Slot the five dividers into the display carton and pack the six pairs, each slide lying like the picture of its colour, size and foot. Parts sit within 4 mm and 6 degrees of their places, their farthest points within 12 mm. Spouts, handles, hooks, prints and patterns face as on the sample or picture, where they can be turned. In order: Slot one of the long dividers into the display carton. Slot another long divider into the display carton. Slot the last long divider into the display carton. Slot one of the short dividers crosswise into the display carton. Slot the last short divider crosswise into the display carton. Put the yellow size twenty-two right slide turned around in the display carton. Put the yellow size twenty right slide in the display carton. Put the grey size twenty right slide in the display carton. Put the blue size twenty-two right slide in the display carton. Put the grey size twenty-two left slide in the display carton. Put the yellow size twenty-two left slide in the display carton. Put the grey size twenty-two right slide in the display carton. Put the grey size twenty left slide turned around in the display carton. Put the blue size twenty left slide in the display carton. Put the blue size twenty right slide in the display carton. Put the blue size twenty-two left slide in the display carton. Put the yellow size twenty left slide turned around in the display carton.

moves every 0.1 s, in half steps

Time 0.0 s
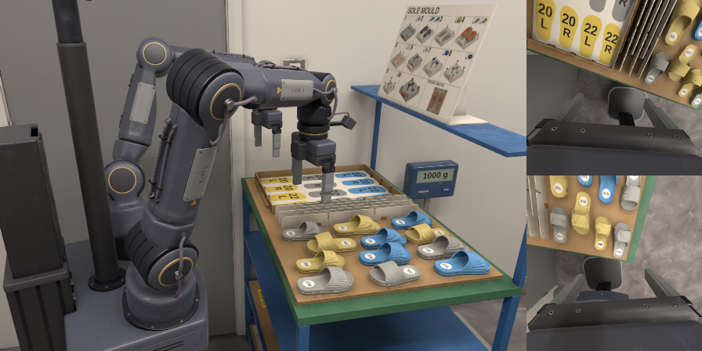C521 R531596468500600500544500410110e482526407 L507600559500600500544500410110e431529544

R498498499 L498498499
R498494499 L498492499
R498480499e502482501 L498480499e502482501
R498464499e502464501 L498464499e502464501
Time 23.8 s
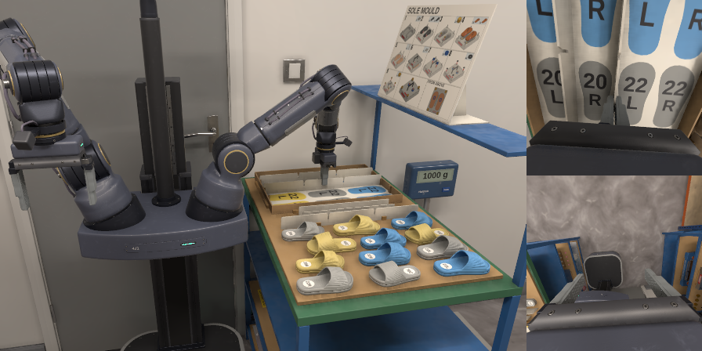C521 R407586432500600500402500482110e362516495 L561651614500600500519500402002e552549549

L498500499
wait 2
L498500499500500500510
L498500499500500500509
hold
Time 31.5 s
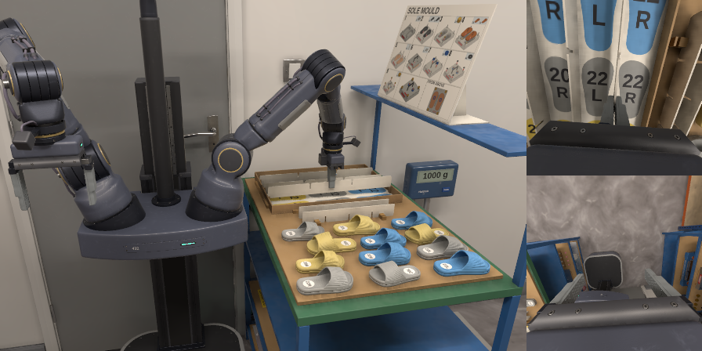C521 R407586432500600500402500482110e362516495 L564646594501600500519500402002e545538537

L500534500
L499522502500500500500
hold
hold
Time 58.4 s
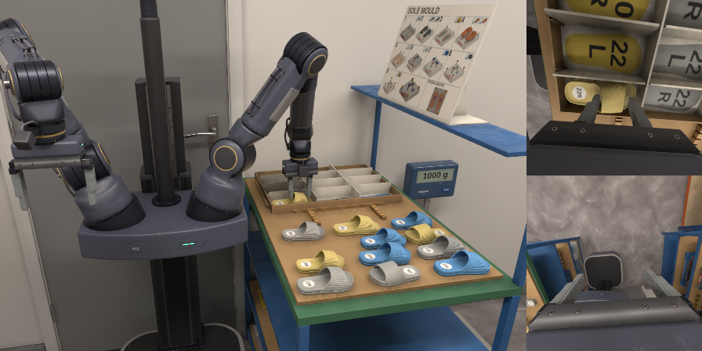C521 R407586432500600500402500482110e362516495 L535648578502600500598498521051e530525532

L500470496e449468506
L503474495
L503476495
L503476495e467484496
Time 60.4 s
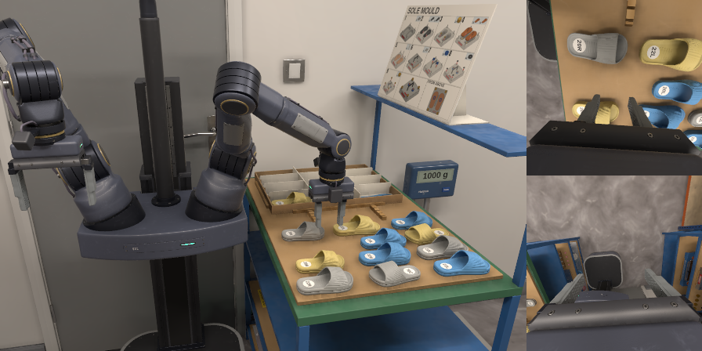C521 R407586432500600500402500482110e362516495 L549637503500600501598500519051e489538472

L489512405499502502500
L492518431
L495518459
L499514483
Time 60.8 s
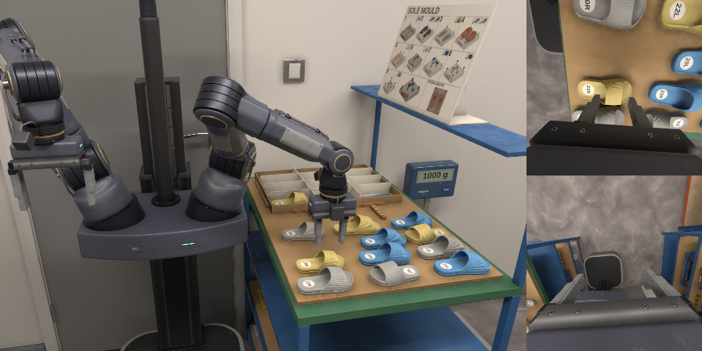C521 R407586432500600500402500482110e362516495 L547640487499600501598501518051e482544467

L500508496
hold
hold
hold
hold
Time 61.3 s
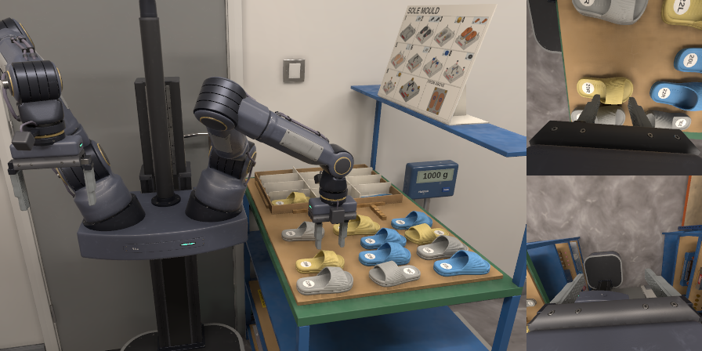C521 R407586432500600500402500482110e362516495 L547641486499600500598501518051e482544467

L501520503
L501540506
L501546506
L501540503499500497479
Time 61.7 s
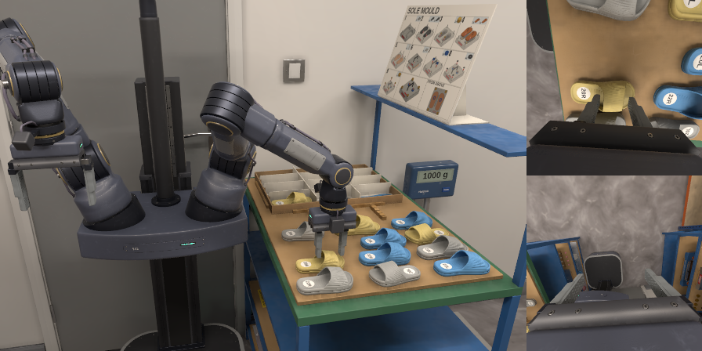C521 R407586432500600500402500482110e362516495 L547649487499600500598501518051e486547465

L499526502
L499510502
hold
hold
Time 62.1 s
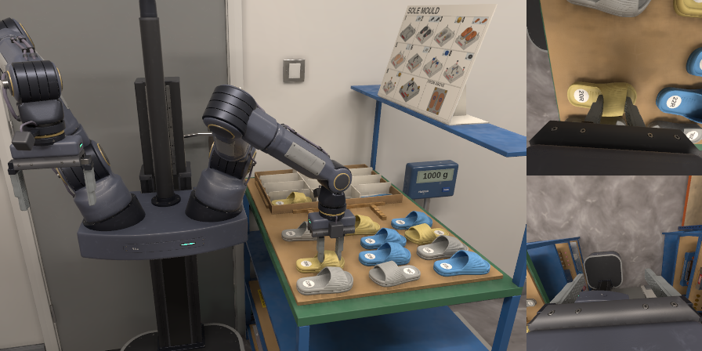C521 R407586432500600500402500482110e362516495 L547652487501600500598499518036e487548465

hold
hold
L499500502500500500496
hold
hold
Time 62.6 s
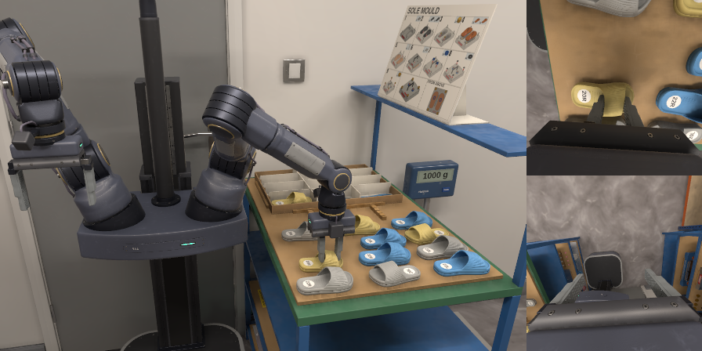C521 R407586432500600500402500482110e362516495 L547652487501600500598499518032e487548465

L500478504e491496504
L499456509e481484512
L502436530e486468522
L504426557e497460531
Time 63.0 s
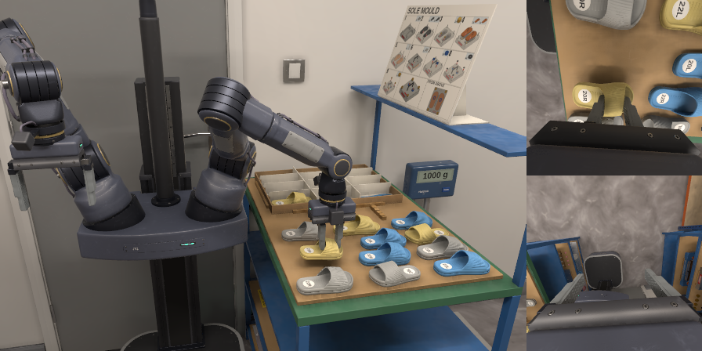C521 R407586432500600500402500482110e362516495 L548642491501600500598499518032e484545467

L508436585e516460534
L508460600e538466534
L511478613e559468537
L510490615e570472539
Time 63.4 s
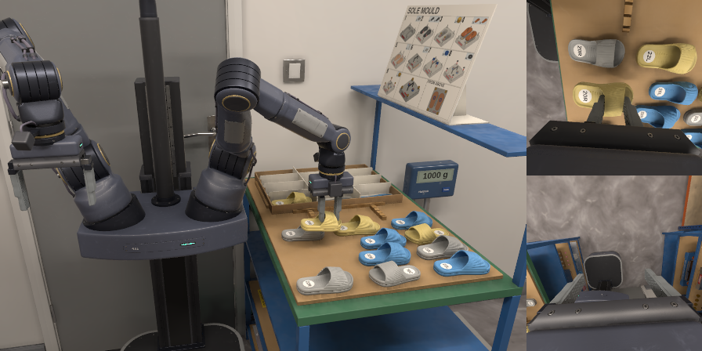C521 R407586432500600500402500482110e362516495 L550634512501600500598500518031e491536475

L509498617
L504500614
L498500615
L493500616
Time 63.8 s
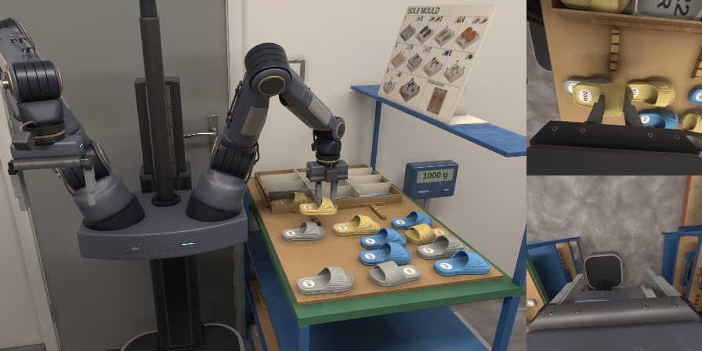C521 R407586432500600500402500482110e362516495 L550634536501600499598500518031e507530487

L488500616
L482498614502498501500
L479498612
L476500613
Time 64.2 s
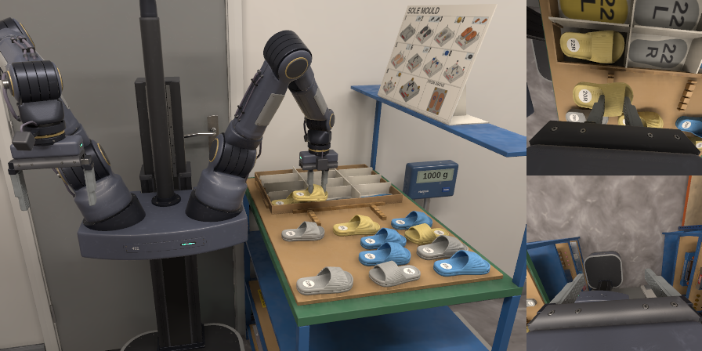C521 R407586432500600500402500482110e362516495 L546634560500600500598500519031e519524506

L472500608
L468500603
L473500584500500500500e483478605
L478498564e483486575
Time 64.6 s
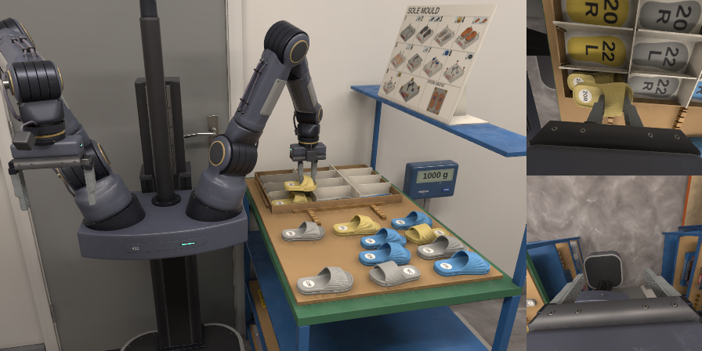C521 R407586432500600500402500482110e362516495 L541634580500600499598500519031e519519529

L484498551e509502534
L483498549e537518509
L480500558502498501500e561534501
L472502574e576546515
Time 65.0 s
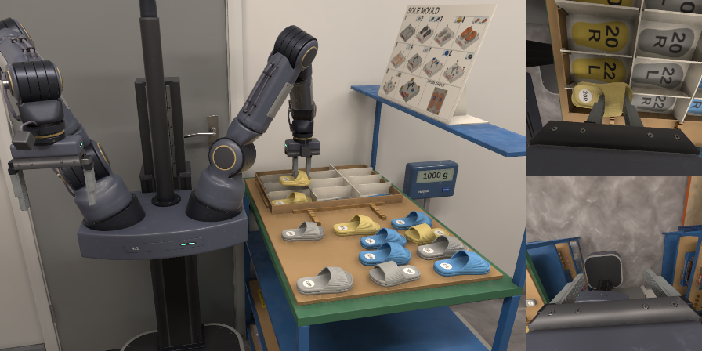C521 R407586432500600500402500482110e362516495 L537634591500600500598500519031e526522533

L468504588e576554536
L463506600
L461508599
L466510583
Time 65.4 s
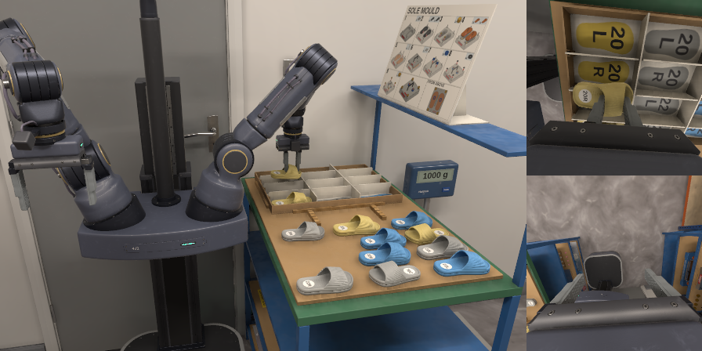C521 R407586432500600500402500482110e362516495 L529636611500600500598500519031e540534545

L474512559
L486510534
L492508516
hold
